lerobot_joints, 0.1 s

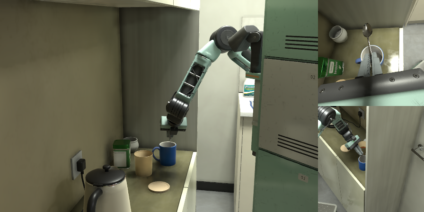R joints -51 45 19 106 -73 61 -29, 570 267 152, 63 -27 -73, -47 -88 -8, 7. Torso joints 765. Camera -682 1170 672, 80 -54 -24, -56 -83 -1
{"j1.pos": -50.5, "j2.pos": 45.0, "j3.pos": 19.3, "j4.pos": 106.3, "j5.pos": -73.3, "j6.pos": 61.1, "j7.pos": -29.3, "grip.pos": 6, "t1.pos": 765.1}

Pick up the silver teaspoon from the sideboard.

{"j1.pos": -52.5, "j2.pos": 41.0, "j3.pos": 20.2, "j4.pos": 115.4, "j5.pos": -87.5, "j6.pos": 51.7, "j7.pos": -30.3, "grip.pos": 0, "t1.pos": 765.2}
